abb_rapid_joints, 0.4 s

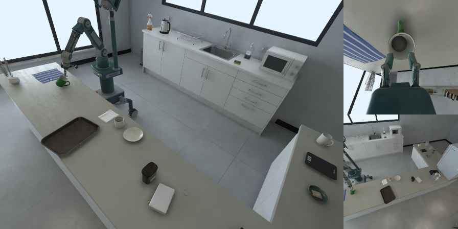R joints -16 21 118 -26 32 58, 489 83 141, 27 -17 -95, 36 93 -6, 32. Base. Camera 1043 1855 1052, -63 -44 -64, -65 75 12
MoveAbsJ [-15.5,20.7,117.7,-26.5,31.6,57.8], vmax, fine, tool0;
g_MoveTo 31.8;
Set_base [0.0,0.0,0.0];

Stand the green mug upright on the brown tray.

MoveAbsJ [-24.8,22.6,126.3,-63.1,29.9,108.7], vmax, fine, tool0;
g_MoveTo 37.3;
Set_base [0.0,-0.1,0.0];
